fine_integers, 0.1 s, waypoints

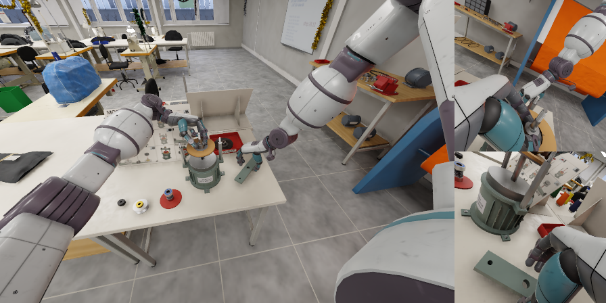R 623 -381 52, 1 0 -100, 90 44 1, 57, tips 21 19 153, 33 96 154, 9 97 154. L 705 -172 218, -83 -7 -56, -11 99 4, 10, tips 21 -37 153, 23 -79 155, 9 -56 78. Camera 211 -39 631, 65 -35 -68, -47 -88 0
62298,-38130,5204,16515,26638,28,5740,2118,1885,15341,3336,9627,15439,902,9704,15443,70547,-17246,21841,1365,-21569,235,1022,2135,-3674,15279,2330,-7858,15459,873,-5614,7845

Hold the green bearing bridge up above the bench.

62270,-38139,4324,16396,26697,44,4488,2113,2665,15339,3336,8874,15437,904,8954,15442,70526,-17262,20600,1370,-21575,255,0,2513,-5796,14666,2734,-5792,14736,872,-5520,7930
